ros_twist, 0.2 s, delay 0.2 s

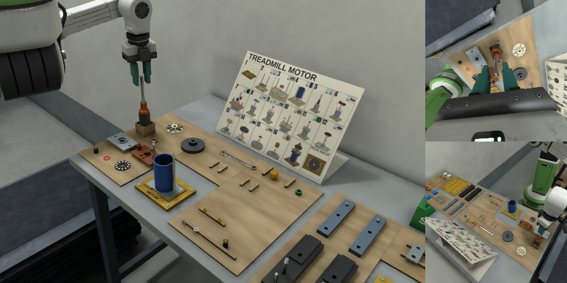R 770 277 199, 0 0 -100, 97 -25 0, 28. Base. Camera 112 -620 686, 63 56 -55, 68 -73 3

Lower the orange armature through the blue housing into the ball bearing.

twist: {linear: {x: 0.000, y: 0.000, z: 0.000}, angular: {x: 0.00, y: 0.00, z: 0.00}}
gripper: {position: 0.000}
cmd_vel: {linear: {x: 0.000, y: 0.000}, angular: {z: 0.00}}
